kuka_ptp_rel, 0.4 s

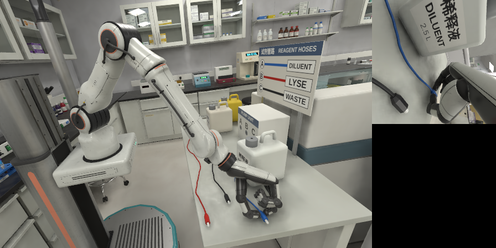R joints 32 39 109 19 -20 -55, 617 -399 5, -1 -58 -82, 100 0 -1, 1, tips 25 50 154, 26 82 156, 9 61 100, -14 57 89, -30 56 80. Torso joints 519. Base. Camera 370 -725 495, 11 92 -38, 98 -17 -11

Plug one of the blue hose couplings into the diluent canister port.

PTP_REL {A1 0.07, A2 -1.57, A3 0.34, A4 0.52, A5 1.39, A6 -1.33}
GRIP(0.0)
SET_thumb({thumb_x -0.5, thumb_y 0.2, thumb_z 1.1})
SET_index({index_x -0.4, index_y 0.5, index_z 1.0})
SET_middle({middle_x 0.0, middle_y 0.8, middle_z -3.7})
SET_ring({ring_x -0.8, ring_y 1.8, ring_z -3.0})
SET_little({little_x -0.6, little_y 0.8, little_z -2.8})
